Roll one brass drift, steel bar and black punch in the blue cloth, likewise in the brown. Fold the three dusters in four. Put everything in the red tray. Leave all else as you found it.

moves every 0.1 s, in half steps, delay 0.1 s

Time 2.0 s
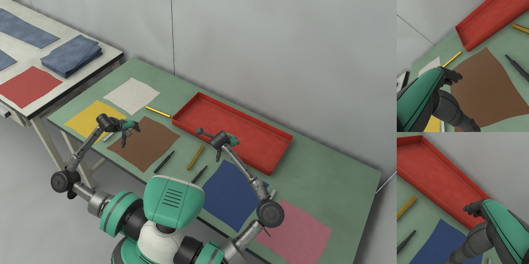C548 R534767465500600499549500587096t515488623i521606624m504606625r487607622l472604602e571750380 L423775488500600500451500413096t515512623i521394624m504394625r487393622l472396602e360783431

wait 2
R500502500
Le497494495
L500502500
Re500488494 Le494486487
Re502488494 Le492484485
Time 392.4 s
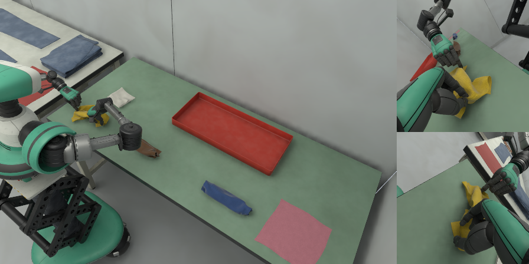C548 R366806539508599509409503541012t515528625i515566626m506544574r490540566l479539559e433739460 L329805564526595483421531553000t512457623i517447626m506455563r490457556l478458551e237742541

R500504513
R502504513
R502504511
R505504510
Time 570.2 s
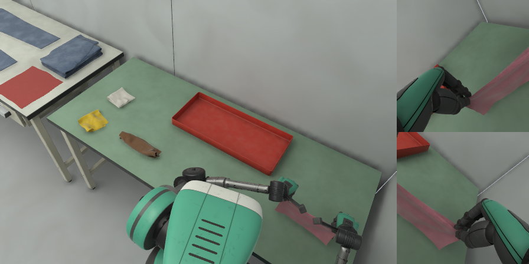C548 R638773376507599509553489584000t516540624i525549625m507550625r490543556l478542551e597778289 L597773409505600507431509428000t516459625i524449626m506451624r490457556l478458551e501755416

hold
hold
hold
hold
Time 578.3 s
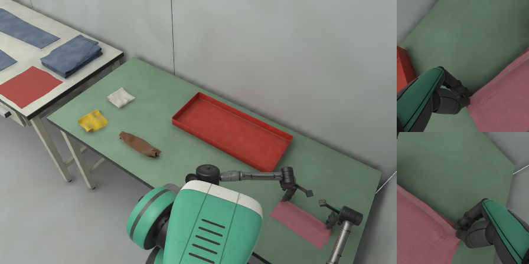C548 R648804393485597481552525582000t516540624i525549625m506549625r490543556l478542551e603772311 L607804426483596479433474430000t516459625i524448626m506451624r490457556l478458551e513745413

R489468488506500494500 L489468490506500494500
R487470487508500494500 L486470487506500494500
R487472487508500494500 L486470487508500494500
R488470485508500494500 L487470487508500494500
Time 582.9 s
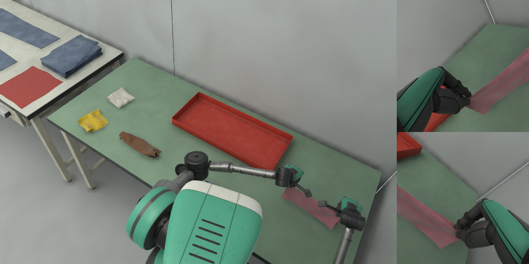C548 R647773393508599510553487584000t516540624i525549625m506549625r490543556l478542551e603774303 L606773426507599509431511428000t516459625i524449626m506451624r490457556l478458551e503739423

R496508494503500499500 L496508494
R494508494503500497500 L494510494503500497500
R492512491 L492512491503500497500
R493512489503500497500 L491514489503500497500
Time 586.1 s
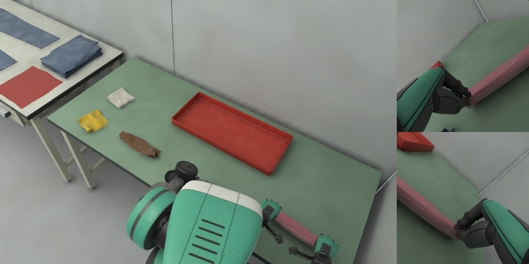C548 R626796367520595525551468580000t516539624i524549625m506549625r490543556l478542551e570783263 L586796400519595523434530431000t516459625i524449626m506451624r490457556l478458551e491754422

R490524486503498499500 L489522488503498499500
R490524486503500499500 L490524486503500499500
R491522489503500499500 L489522488503500497500
R491522489503500497500 L491520489
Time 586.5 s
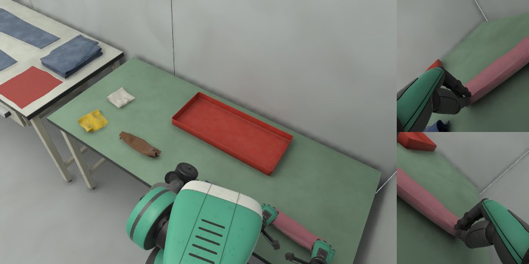C548 R624801364521594527550467580000t515539624i524549625m506549625r490543556l478542551e564782259 L584801397520595525434532432000t516459625i524449626m506451624r490457556l478458551e490756421

R492520491 L492518491503500499500
R492518491503500499500 L494518492503500499500
R494514494 L494514494
R496512494 L496512494
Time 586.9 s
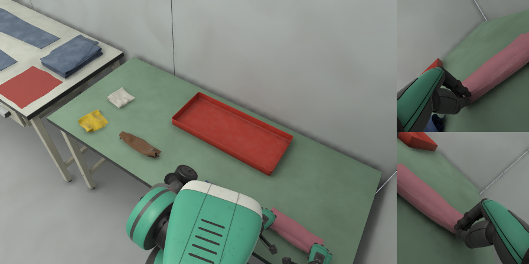C548 R623805362522593528550465579000t515539624i524549625m506549625r490543556l478542551e560780256 L582805395521594527435534432000t516459625i524449626m506451624r490457556l478458551e490758420

R497508497501500498500 L495510496
R497508497 L497508497501500498500
hold
hold
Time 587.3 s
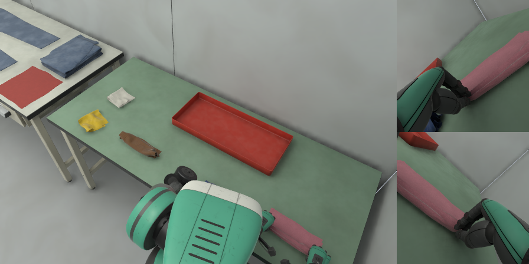C548 R622807361522593529549464579000t515539624i524549625m506549625r490543556l478542551e558780255 L581806394522594527435535432000t516459625i524449626m506451624r490457556l478458551e489759419

hold
Rt504534482i494485493m498486491r500500501 Lt504465481i494519491m499513492
R499498497t502516493i498500499m499499497r500499502l501499503 L498500499t501484492i498503498m500500497r500501502l501501503
R497498495t500494499i500513501m500514500r500499505l501498507 L497500497t499507499i500489500m501486501r500502507l501502507
R497500495t499485500i499515500m500518501r500498505l500499505 L496500494t499516500i500485500m501481502r500502505l500502505
R497500495t498482501i500518500m501518501l500499502 L496500494t498519500i499482499m500482502
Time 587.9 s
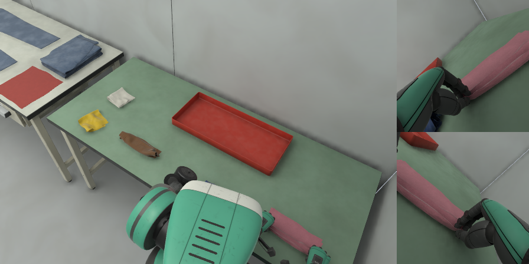C548 R622807361522593529549464579000t516541623i525554626m506553624r490542559l479540554e558780255 L581807394522594527435535432000t517458623i524445626m506447623r490459559l479460554e489760419

R496500494t499489501i499510500m500509501r500500502l500500502 L496500494t499512501i499491499m500491501r500500502l500500502
R496500494t500497500i499504499m500502500r500500502 L496500494t500504500i499498499m500498500r500500502
R496500494i499499499r500500502 L496500494i500502500m500501500r500500502
R495500496i500499500m500499500r500500502l500500501 L496500494r500500502l501500501
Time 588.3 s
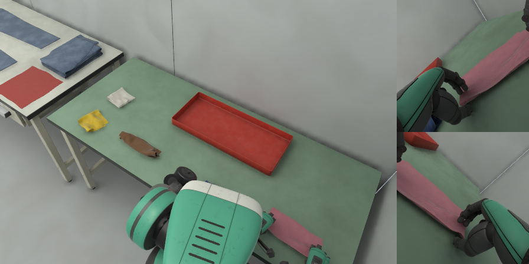C548 R621807360522593529549464579029t515525624i524569625m506569625r490541563l478540558e557779254 L580807393522594527435535432029t515474624i523430625m506430625r490459563l478460558e489760419

R495500496r500500502 L496500494t500501501r500500502
R497500497
R499500496r500499501l501499501 L497500497
R499500497r500499501
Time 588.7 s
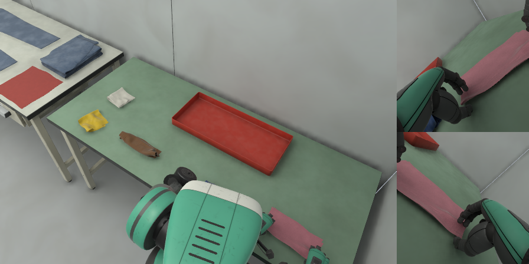C548 R620807359522593529549464579028t515525624i524568625m506568625r490541565l478540559e556778253 L579807392522594527435535432028t515474624i524432625m506431625r490459565l479461559e489761419

Rt500500501
hold
Lt499502500
R500500500t500497500i500503500m500503500 Lt499505500i500498500m500498500
R501494503499500502500t501495500 L502494501499502502500t499507500i500497500m500497500e504490506
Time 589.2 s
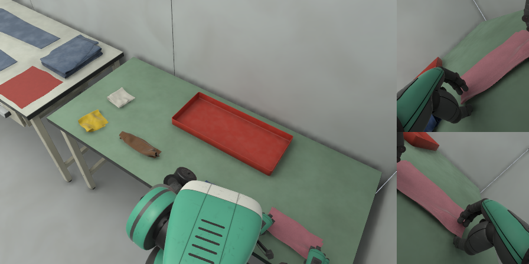C548 R620807359522593529549464579027t515526625i524568625m506568625r490540566l479539560e556778253 L579807392522594527435535432028t515474624i524432625m506431625r490459566l479460559e489761419

R501488503499498504500 L503488503497504503500
R501480504496496505500t500497500 L504480506495504503500t500504500m500499500
R501476504494496504500t499500500 L504476508495504503500t501499500
R500474506494496506500t500501500 L502472507494504504500
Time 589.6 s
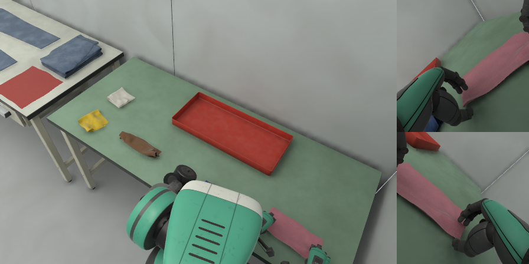C548 R620804359519594527549467581035t515521625i524571625m506571625r490540566l479539560e559778253 L580804392521595524433532433037t514480624i524429625m506429625r490459566l479460559e489759420

R500476506494496506500t500501500 L502472507492506504500
R500476506494496506500 L504472508492506504500t500499500
R501476504494498506500 L504474506492504504500
R501478504496498507500 L503478505495504503500
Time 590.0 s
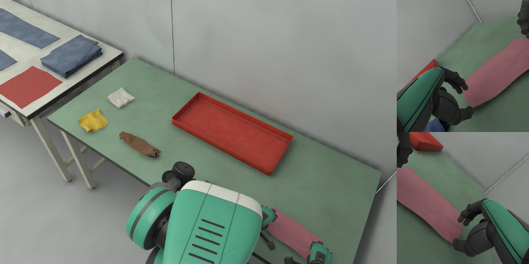C548 R620800360515596523548472583034t515522625i524571625m506571625r490540566l479539560e565778254 L580799394519596519430527434035t515478624i524429625m506429625r490459566l479460559e487756422

R499482502496498505500 L503482503496504501500
L501490503497502501500
hold
hold
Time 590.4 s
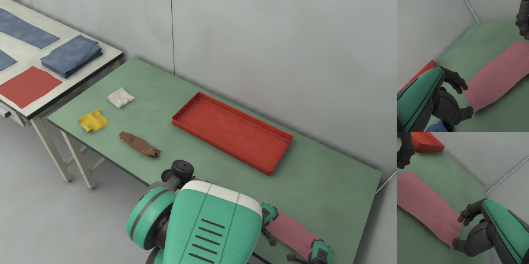C548 R620797360512597521548476584034t515522625i524571625m506571625r490540566l479539560e569778256 L581796394518597516429524434034t515478624i524429625m506429625r490459566l479460559e487754423

hold
Re485510512
Re468524527
Re455532540
R500500500e450532547
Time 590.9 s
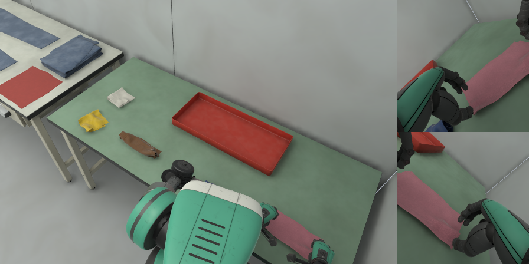C548 R620797360512597521548476584034t515522625i524571625m506571625r490540566l479539560e566781258 L581796394518597516429524434034t515478624i524429625m506429625r490459566l479460559e487754423

Re450528548
Re465518535
hold
hold
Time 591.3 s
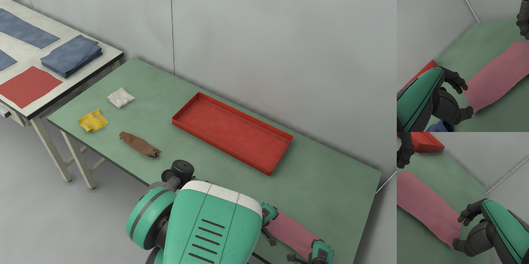C548 R620797361512597522548475584034t515522625i524571625m506571625r490540566l479539560e557786267 L581796394518597516429524434034t515478624i524429625m506429625r490459566l479460559e487754423

hold
R494496506497498501500 L501496503500502500500
R485490514497496501500 L503494505499506502500
R478484522496494501500 L505490510499508502500e496482511
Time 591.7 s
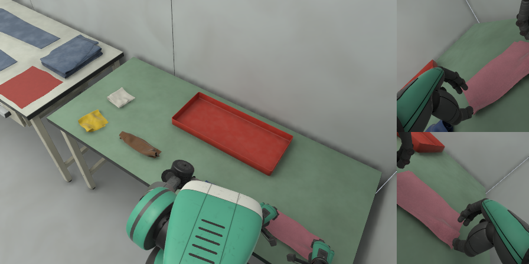C548 R619797361511597521548476585034t515522625i524571625m506571625r490540566l479539560e557786267 L581796394518597516428524435034t515478624i524429625m506429625r490459566l479460559e487754423

R471480528495492503500 L508488513499510504500
R466474537492490504500 L509486516497514503500
R461472542492488506500 L513482517496516505500
R458472543490488505500 L514482520496518505500
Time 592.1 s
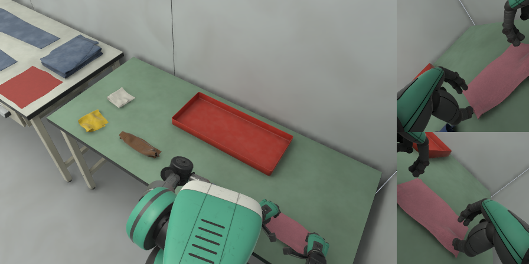C548 R614793366509598518543480588034t515522625i524571625m506571625r490540566l479539560e562788272 L582793397517598514423522440034t515478624i524429625m506429625r490459566l479460559e486751426

R459474541490486505500e537508553 L516480520496520505500
R468482531490482503500e532504543 L516482520496522505500
R477490520493480502500 L517484518496522505500
R484496511496478499500 L518490517496522505500
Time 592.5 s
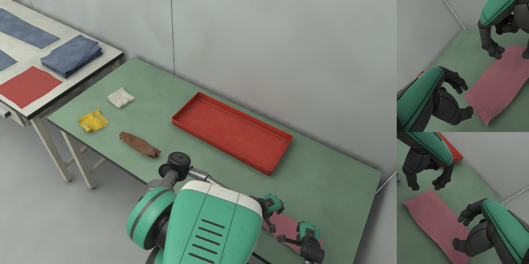C548 R606788374505599512534487593034t515522625i524571625m506571625r490540566l479539560e570789281 L586790400514599509415517450034t515478624i524429625m506429625r490459566l479460559e484746428

R485498508497476495500 L517494512498524506500
R487500506500474494500 L518494510501524504500
R489500507499474496500 L520496511503524505500
R490502505499476496500 L522496510503524505500
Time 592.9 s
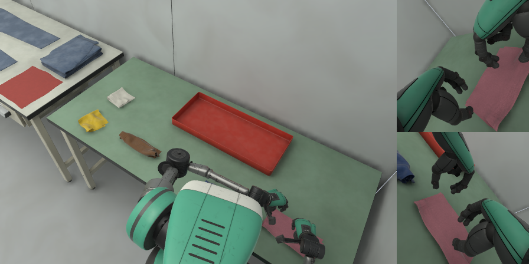C548 R603787376506599510518489598034t515522625i524571625m506571625r490540566l479539560e574788282 L589789403511599506407513465034t515478624i524429625m506429625r490459566l479460559e483743430

R490500505499476496500 L523496508501524504500
R492502504500476494500 L524496504501522504500
R492500504500474494500 L524496504501522504500e519480500
R493502502499474496500 L525498502503524505500
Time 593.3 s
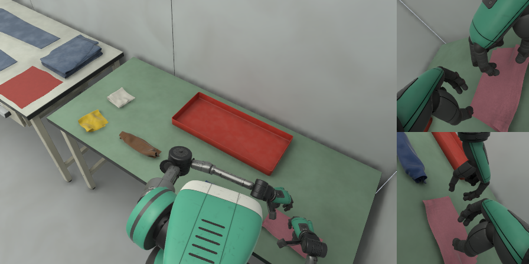C548 R601788377508599511501489599034t515522625i524571625m506571625r490540566l479539560e578787281 L594788405509599505402509481034t515478624i524429625m506429625r490459566l479460559e486740430

R495502503499476496500 L525498502503524503500
R497502501501476496500 L522500499501524503500
R497502501502476494500 L522498497501524504500
R497502501500476494500 L521498494501522504500
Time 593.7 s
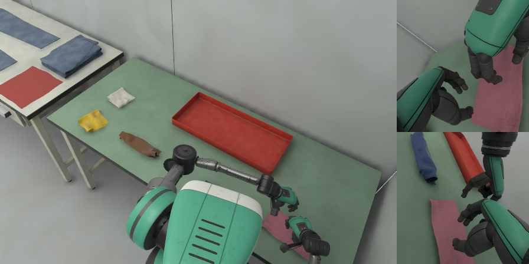C548 R600788378509599512483489598034t515522625i524571625m506571625r490540566l479539560e581785280 L599788405506600505400506498034t515478624i524429625m506429625r490459566l479460559e491737429

R497502501499474496500e515496505 L520498492501522503500
R498502499497474495500 L518500491501524503500
R500502500497476497500 L518502489501524503500
R500504500497476497500 L518504489499524502500
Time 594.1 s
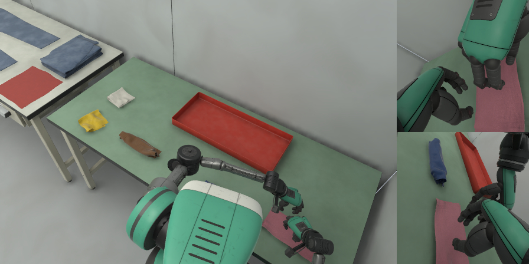C548 R600789378511598514465491593034t515522625i524571625m506571625r490540566l479539560e584784281 L602788404504600505401503514034t515478624i524429625m506429625r490459566l479460559e495736428

R501506498497476497500 L518506489499524502500
R501508498497474497500 L518510489499524502500
R500510500497474497500 L517510487500524500500
R502510501499476497500 L518512485500524500500
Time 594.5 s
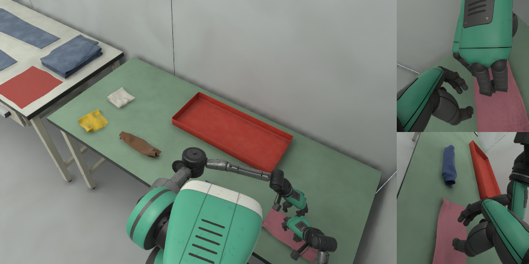C548 R600790378511599513449494586034t515522625i524571625m506571625r490540566l479539560e589782282 L606789401503600504405502531034t515478624i524429625m506429625r490459566l479460559e500736425

R501512498497476497500 L520512486499524502500
R501512496497476497500 L518514485499522502500
R501510498497476497500 L518514485499522502500
R503510499499478497500 L515514486500520500500
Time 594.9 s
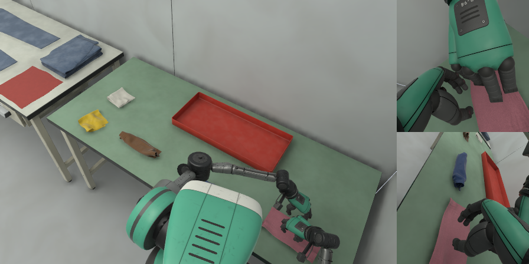C548 R600793378511599514435497576034t515522625i524571625m506571625r490540566l479539560e592780283 L610792398503600503411501546034t515478624i524429625m506429625r490459566l479460559e506739421

R503510499499482497500 L515512486500518500500
R503510497499484497500 L510512489499514502500
R503506499499486497500 L510508489499512502500
R501504498498490499500 L507506492500510500500
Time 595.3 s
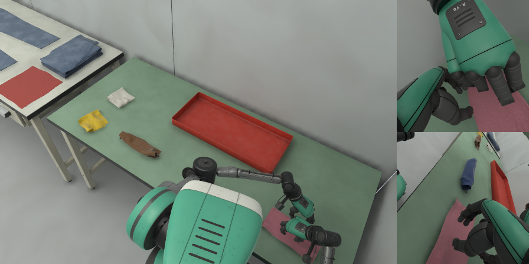C548 R600795377511598514425499566034t515522625i524571625m506571625r490540566l479539560e594779284 L613795396502600503418500557034t515478624i524429625m506429625r490459566l479460559e511740417

R500504500498494499500 L504504493500508500500
L501502496
R500500500
L500500500
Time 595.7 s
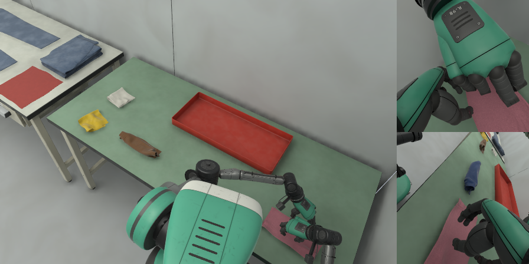C548 R601796377510599514422500562034t515522625i524571625m506571625r490540566l479539560e595779285 L614796394502600503421500562034t515478624i524429625m506429625r490459566l479460559e513741415

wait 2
R500504500 L500504500e501494503
R500508500 L500508500
R498516499 L499514502
R498520499499498502500 L499520502
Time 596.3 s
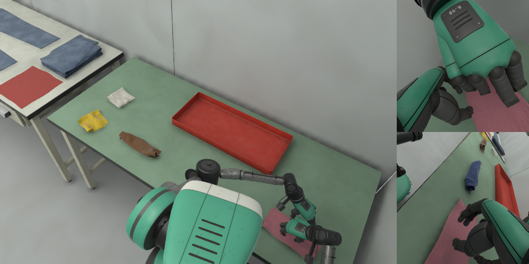C548 R601797377510599514422500562034t515522625i524571625m506571625r490540566l479539560e595779285 L614797394502600503421500562034t515478624i524429625m506429625r490459566l479460559e513740415

R498522499 L497522501
R499522502 L498522499
R499522502e489506501 L499522502
R500522500497500501500e489506502 L499522502
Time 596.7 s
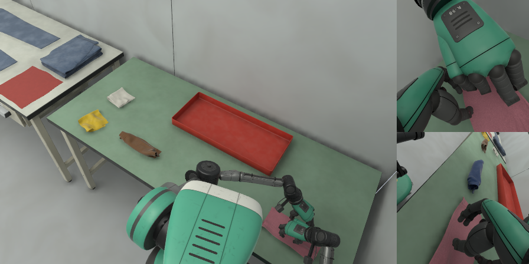C548 R600801377509599513421499561034t515522625i524571625m506571625r490540566l479539560e594779284 L614801395501600503421500562034t515478624i524429625m506429625r490459566l479460559e513742414

R500520500 L499522502
R500522500 L498524499
R500522500499500502500 L498524499
R500522500 L500520500
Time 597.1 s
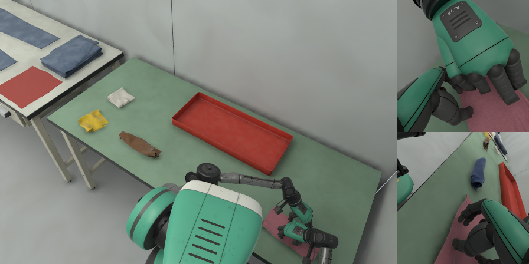C548 R600806377509599512421499561034t515522625i524571625m506571625r490540566l479539560e592780284 L614806395501600503421500562034t515478624i524429625m506429625r490459566l479460559e513745413

R499518502 L500516500498500499500
R497512501 L500512500
R500508500
hold
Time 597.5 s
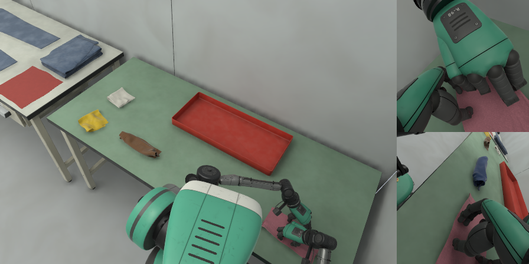C548 R600809377508599512421499562034t515522625i523570625m506571625r490540566l479539560e592781284 L614809395502600502421500562034t514478624i524429625m506429625r490459566l479460559e514746412

hold
Rt501506500i500496500m500495500 Lt501495500i500504500m500504500
hold
Rt501506500m500495500 Lt501495500i500505500m500504500
Rt501506500i501496500m500495500 Lt501495500i500505500m500504500
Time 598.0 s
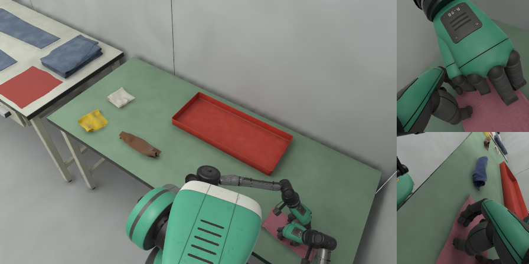C548 R600809377508599512421499562028t514525625i523568625m506568625r490540566l479539560e592781284 L614809395502600502421500562029t514476624i524432625m506432625r490459566l479460559e514746411

Rm500495500 Li500505500m500504500
Rt501506500i500496500m500495500 Lt500496500i500505500m500504500
Rt501506499i500496500m500495500 Lt500496500i500505500m500504500
Rt501507499i500495500m500495500 Lt500496500i500505500m500504500
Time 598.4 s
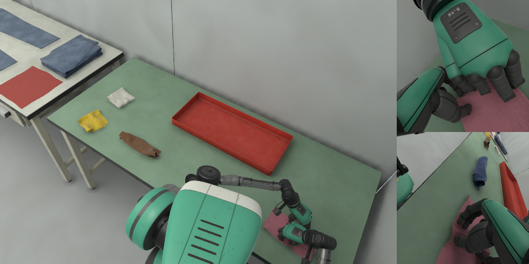C548 R600808378508599512421499562019t514529625i524565625m506562625r490540566l479539560e592781284 L614809395502600502421500562020t515472624i524437625m506437625r490459566l479460559e514746411

Rt501506500i500496500m500495500 Lt501495500i500505500m500504500
Ri500496500m500495500 Lt501495500i500506500m500504500
Rt500505500i500496500m500495500 L499510502t501494500i500506500m500504501
Rt501507499i500495500m500494499 Lt500499499i500502499m500504500
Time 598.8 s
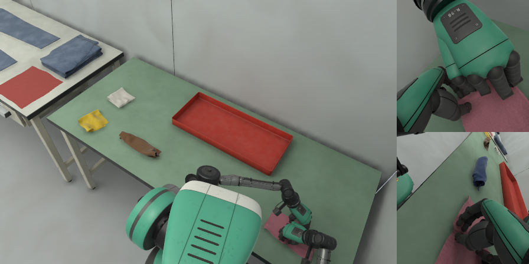C548 R600808378508599513421498561009t514534625i524560625m506556626r490540566l479539560e592781284 L614808395502600502421500562013t515469625i524442626m506441625r490459566l479460559e514746411

Rt501508499i500495500m500494499 Lm500505500
Rt501502499i500494500m500499499 Lm500506500
Ri500494500 Lt501498500m500505500
Rt501504499m500498499 Lt501499500m500505500
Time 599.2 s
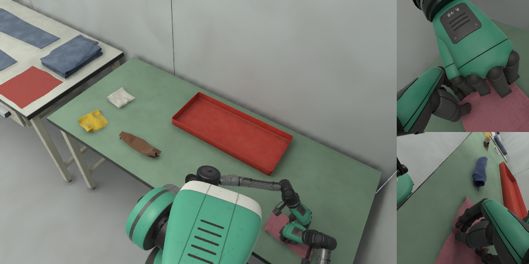C548 R600808378508599513421498562003t514536625i524556626m507554626r490540566l479539560e592781284 L614808394502600502421501562010t514470624i524443625m506447625r490459566l479460559e514746411

Rt502519494i498493496m499491496r500500499l500501498 Lt501492498i499503499m500503498
Rt504532486i497488493m498485492r500500497l500500497 Lt503477493i498510497m499509495r500500498l500500498
Rt506540478i496483490m498481488l501500497 Lt504465485i496516493m498514491r500500497
Rm497481489r500500497l501500497 Lt505462481i496517492m498516490r500500497l500500497
